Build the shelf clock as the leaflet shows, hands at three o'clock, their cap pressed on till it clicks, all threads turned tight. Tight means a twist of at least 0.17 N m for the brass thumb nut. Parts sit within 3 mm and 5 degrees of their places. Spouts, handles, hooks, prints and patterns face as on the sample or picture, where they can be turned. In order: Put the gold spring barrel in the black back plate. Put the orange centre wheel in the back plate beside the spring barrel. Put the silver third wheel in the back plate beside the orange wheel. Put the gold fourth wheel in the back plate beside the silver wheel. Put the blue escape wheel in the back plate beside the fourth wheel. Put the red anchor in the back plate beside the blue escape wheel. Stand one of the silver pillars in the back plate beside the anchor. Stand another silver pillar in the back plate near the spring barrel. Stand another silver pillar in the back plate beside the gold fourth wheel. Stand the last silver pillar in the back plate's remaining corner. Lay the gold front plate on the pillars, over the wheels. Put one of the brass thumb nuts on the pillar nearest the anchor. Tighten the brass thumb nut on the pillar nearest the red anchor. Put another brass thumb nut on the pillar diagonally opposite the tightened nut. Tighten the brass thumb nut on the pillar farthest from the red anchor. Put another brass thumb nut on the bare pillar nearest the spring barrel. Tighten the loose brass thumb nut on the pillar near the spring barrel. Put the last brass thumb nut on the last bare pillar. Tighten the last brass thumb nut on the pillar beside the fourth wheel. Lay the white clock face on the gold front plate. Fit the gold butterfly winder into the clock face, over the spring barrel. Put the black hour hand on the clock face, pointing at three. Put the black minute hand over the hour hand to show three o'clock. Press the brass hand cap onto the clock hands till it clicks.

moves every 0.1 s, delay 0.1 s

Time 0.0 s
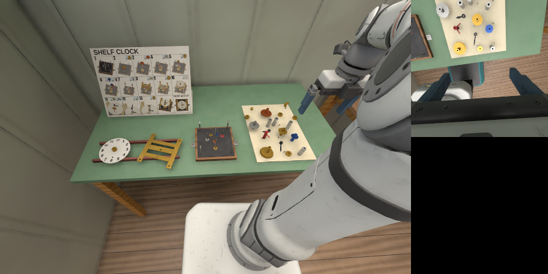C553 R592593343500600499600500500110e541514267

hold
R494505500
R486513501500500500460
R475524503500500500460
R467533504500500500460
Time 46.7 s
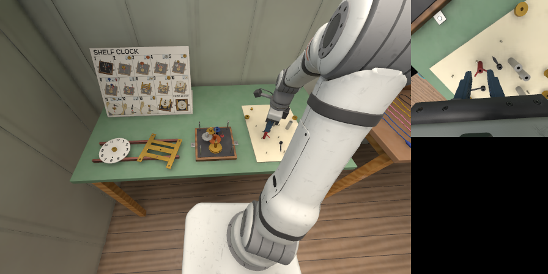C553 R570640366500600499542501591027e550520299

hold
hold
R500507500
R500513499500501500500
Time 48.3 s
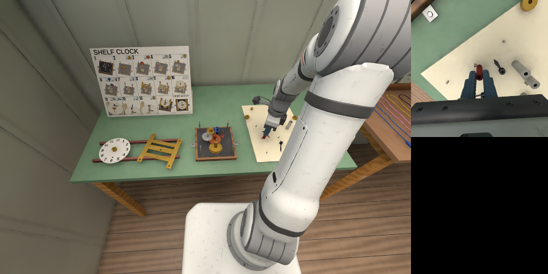C553 R571648366500600500542500591012e551522304

hold
R500488500
R497477500500501500500
R486475499500505500500
R473480500500510500500
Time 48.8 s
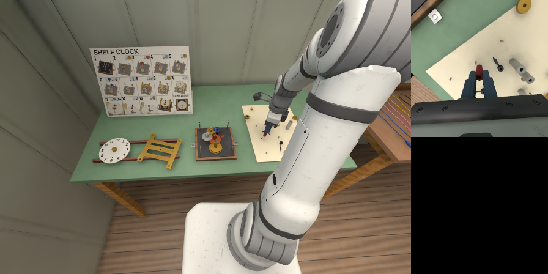C553 R570642366500600500544500590012e550521301

R460484501500515500500
R453486500500519501500
R450487500500520501500
R449487500500520501500
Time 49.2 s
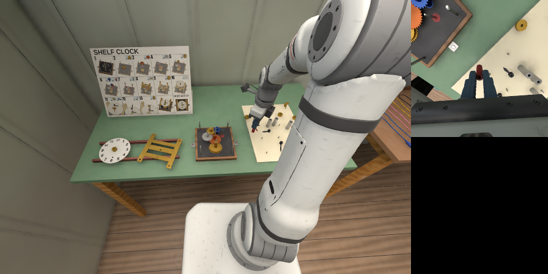C553 R553635366501600500563500577012e544518295

R448487500500520501500
R449487500500520501500
R453488500499518501500
R459491500499516501500
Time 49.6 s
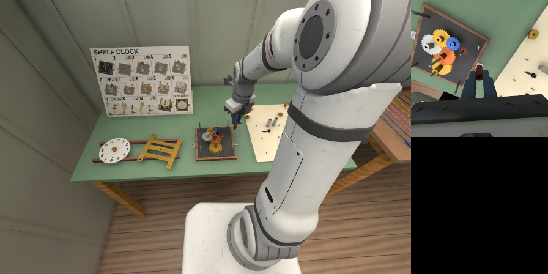C553 R531630366501600500583500556012e538517290

R473501500500511500500
R486509500500509500500
R495509500500523501500
R499504500500540501500
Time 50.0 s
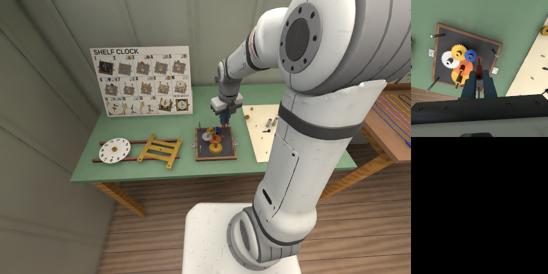C553 R521631366501600499592500539012e534517291

R500500500500548500500
R500499500500550500500
R500499500500551500500
R500500500500551500500
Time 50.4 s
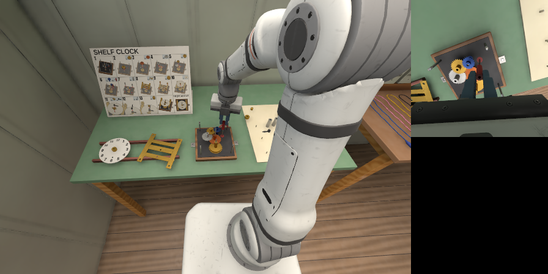C553 R521631366500600499596499470012e534518292

R500500500500551500500
R500500500500551500500
R500499499500550500500
R500499500500550500500
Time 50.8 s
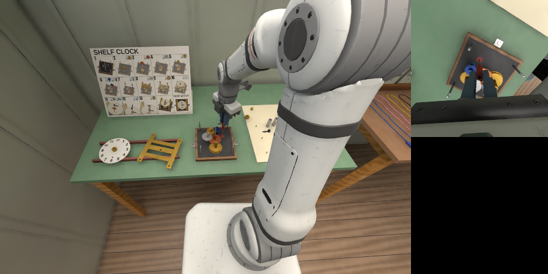C553 R521631366500600499550499413012e534518292

R500500500500551500500
R500500500500551500500
R500500500500551500500
R500499500500547500500
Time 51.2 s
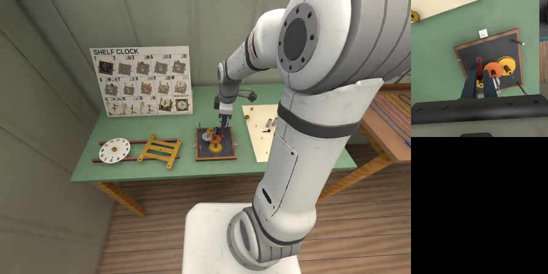C553 R521631366500600499478499402012e534518292

R500500500500530500500
hold
R500500500500502500500
hold
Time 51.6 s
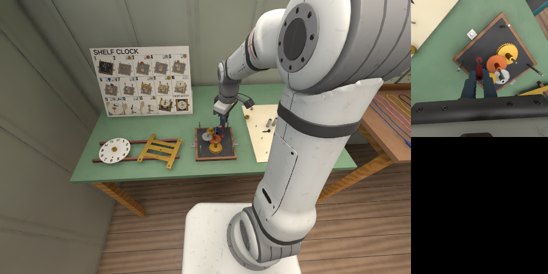C553 R521631366500600499445499417012e534518292

hold
R500503500
R500507500
R501510500
R501511500501500500500
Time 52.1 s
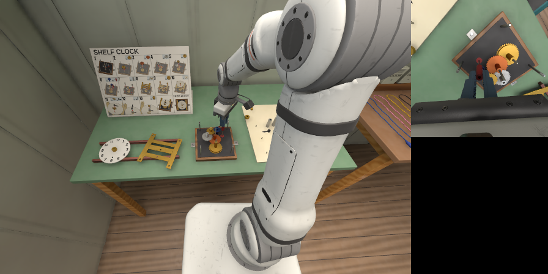C553 R521633366500600499445499417012e534518293

R500516500
R499520500
R500521500
R500517499
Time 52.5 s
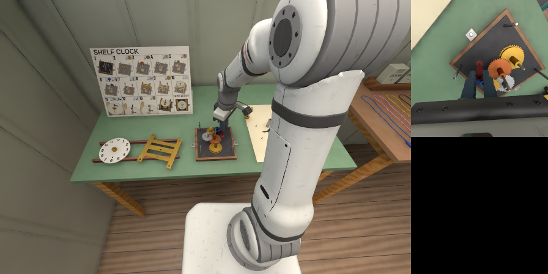C553 R521641366500600500445500417012e533519297

R500509499
R500503500
hold
hold
R500500500500500500510
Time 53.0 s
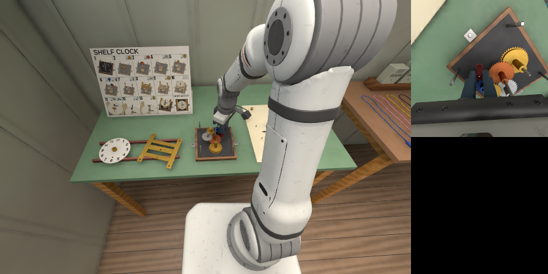C553 R521644366500600500445500417012e533520300

R500500500500500500508
hold
hold
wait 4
R500489500
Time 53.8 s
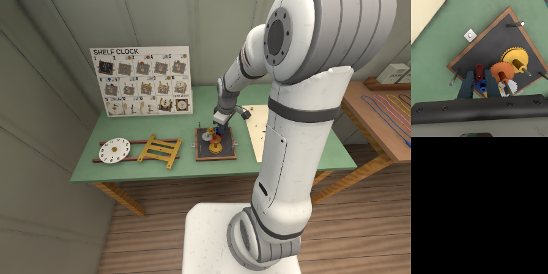C553 R521644366500600500445500417020e533520300

R502478500500499500500
R510472502500496500500
R520474506500493500511
R534485511500488500500
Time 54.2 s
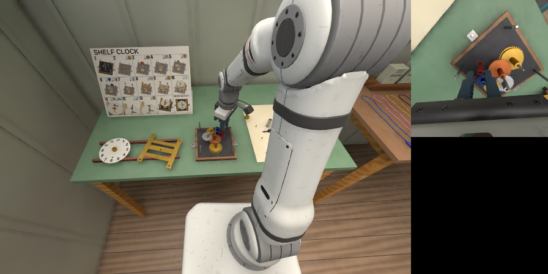C553 R523637366500600500447500415020e534519296

R544495514500484500500
R549502515499482499500
R550502516500482499500
R550503516500482500500
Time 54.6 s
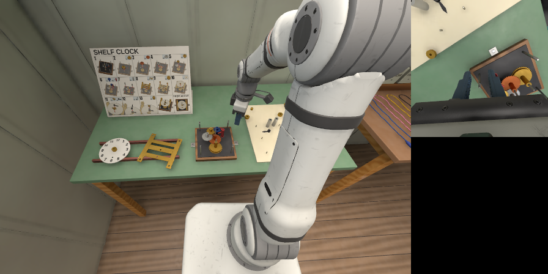C553 R540633372500600499466499406031e539519297

R550503516500482500500
R550503515500482499500
R549502515500482499500
R547505515500482499500
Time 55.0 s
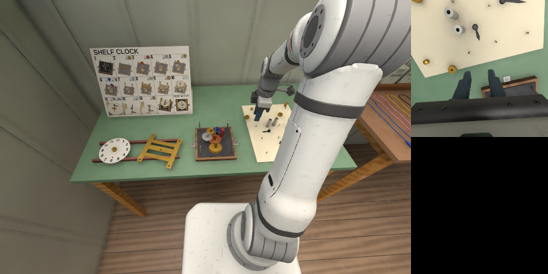C553 R561634378499600499492499400031e547522304

R543510514500484499500
R529515509500489500500
R514516504501495500500
R504511501
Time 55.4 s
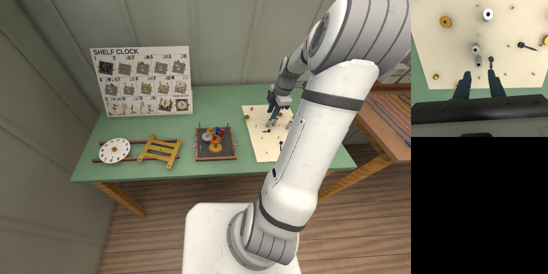C553 R578638384499600499514499401031e554527311

R501504500500499499500
hold
R499499500500500500500
R499501500
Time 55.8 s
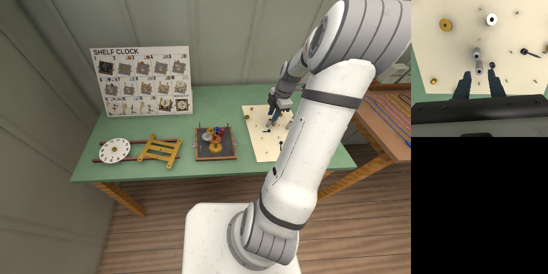C553 R579641384500600499516499401031e555528313

R499508500
R500515500500501500500
R500518500
R500517500
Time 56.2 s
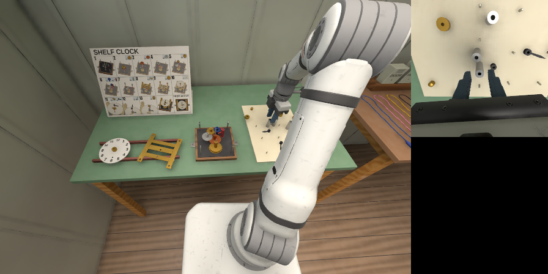C553 R579646384500600499515499401031e556529314

R500510500
hold
R500500499
R500500500500500500469
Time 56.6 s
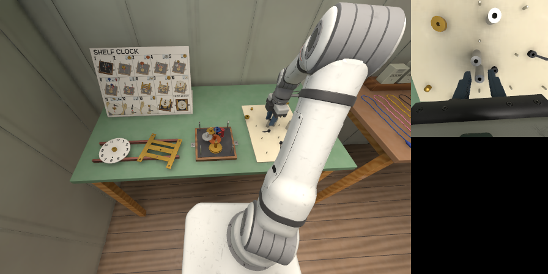C553 R579649384500600499515499401031e557530317

R500500500
hold
hold
hold
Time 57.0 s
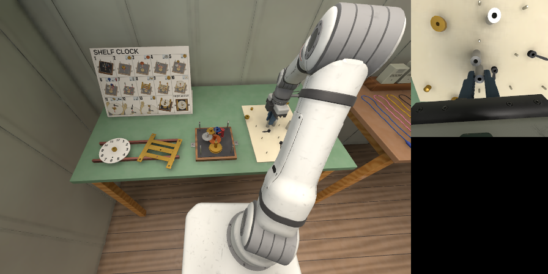C553 R579649384500600499515499401016e557530317

hold
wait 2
R499488500
R496477499500499500500
R483470497500498500500
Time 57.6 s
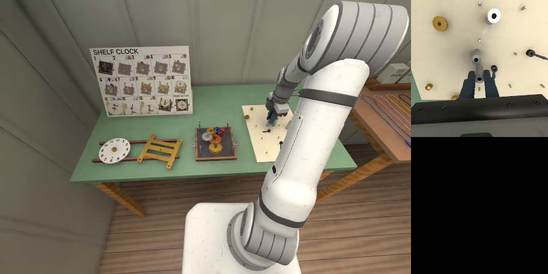C553 R579646384500600499515499401016e556530316

R469469495500496500500
R457474493500495500500
R450480491500494500500
R448483491500494500500
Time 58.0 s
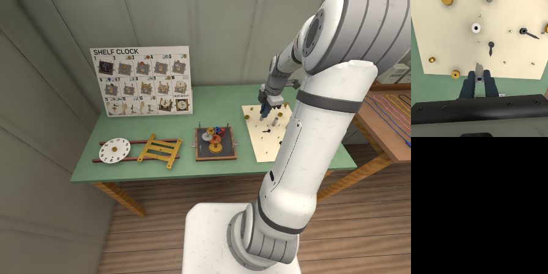C553 R565635382500600499521499402016e549524308

R448484491500494501500
R448484491500494501500
R449484491499494501500
R453485492499495500500
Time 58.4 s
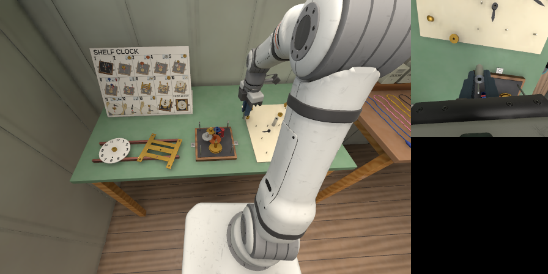C553 R542628378501600500530499405016e541520300

R460489494500495500500
R474500496
R487509498500499501500
R496509499
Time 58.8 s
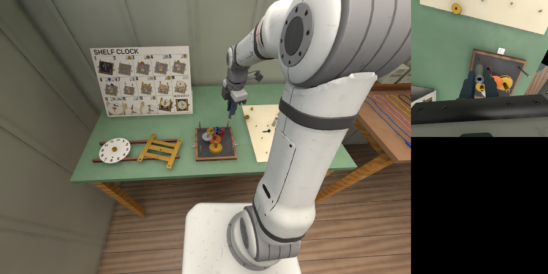C553 R528625376501600499535499406016e536519296

hold
hold
hold
R500503501
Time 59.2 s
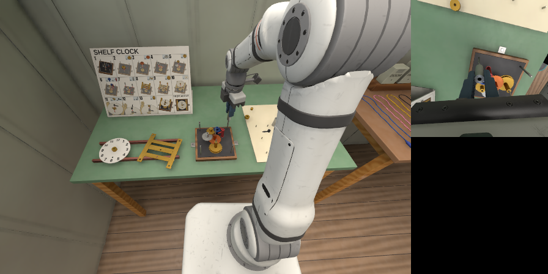C553 R528627375500600499535499406016e536519297

R500507501
R500510501
R500510500
R500510500
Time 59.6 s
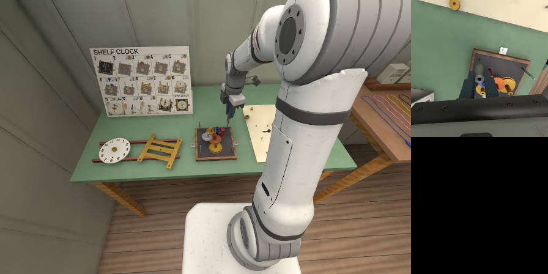C553 R528630376500600499535499406016e536520298

R500509500
R500506500
hold
hold
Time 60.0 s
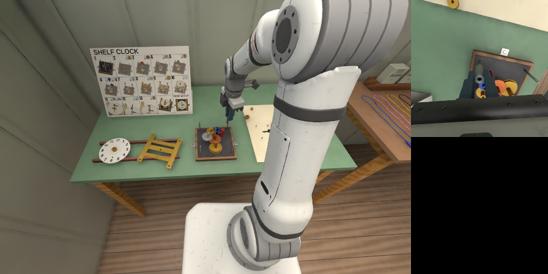C553 R528633376500600499535499406016e535520300

hold
R500507500
R500515500
R500521500
R500522500
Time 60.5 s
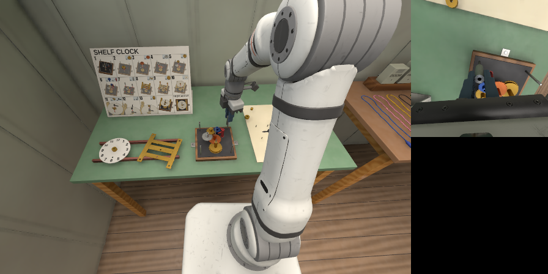C553 R528636376500600499535499406016e535521302

R500520500
R500515499
R500508499
hold
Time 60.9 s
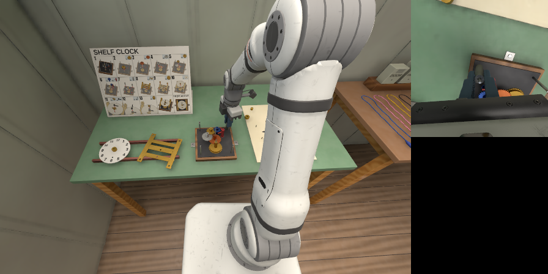C553 R528645375500600499535499406016e535523307

R500500500
hold
R500500500500500500510
R500500500500500500508
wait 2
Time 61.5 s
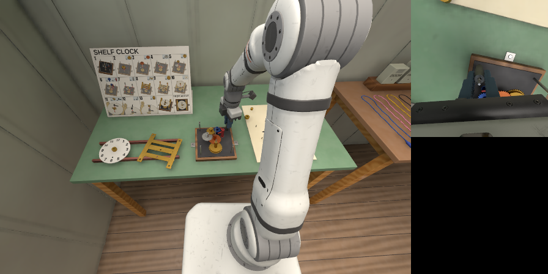C553 R527646375500600499535499406022e534523308

hold
hold
R500489500
R502477500500499500500
R510468502500498500500
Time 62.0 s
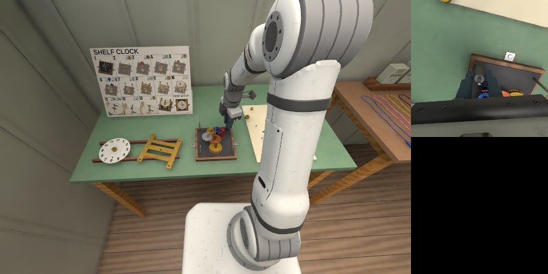C553 R527644375500600499535499406024e535523306

R520467503499496500500
R535477506500493500500
R546491508500491500507
R551502509500490500500
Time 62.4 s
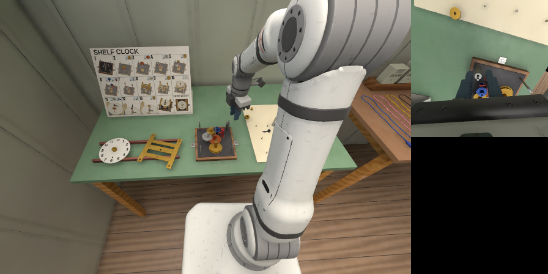C553 R536632377500600499541499409024e538520301

R552506509500489500500
R552506509500489499500
R552507509500489499500
R552507509500490499500
